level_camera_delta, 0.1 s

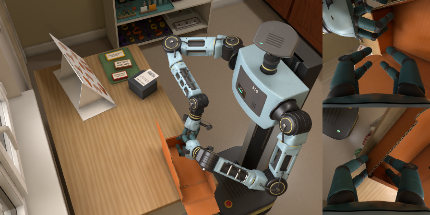R 154 1431 981, -13 96 -24, -47 -27 -84, 30, tips 19 -25 131, 19 22 130, -19 29 131, -19 -24 130. L 110 1344 901, -43 52 73, -5 80 -60, 30, tips 20 29 133, 19 -17 131, -19 -17 131, -19 17 131. Base. Camera 1477, 1 77 63, 100 -1 0

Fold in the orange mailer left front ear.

R496461499509503496504t500499500i500504501m500498501r500499500 L557499424506503487489t499489498i500500500m500500500r500499500 B500500500
